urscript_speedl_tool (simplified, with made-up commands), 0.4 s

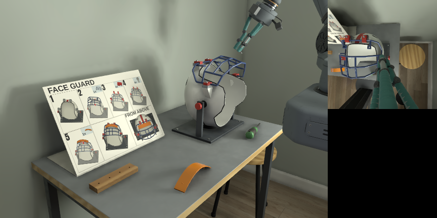R 332 125 1240, -50 86 13, -2 -16 99, 11. Camera 472, 0 31 95, 100 0 0

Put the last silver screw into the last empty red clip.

speedl(in_tool([-0.074, -0.029, 0.142, 0.19, 0.78, -0.20]), a=5)
rq_move(238)
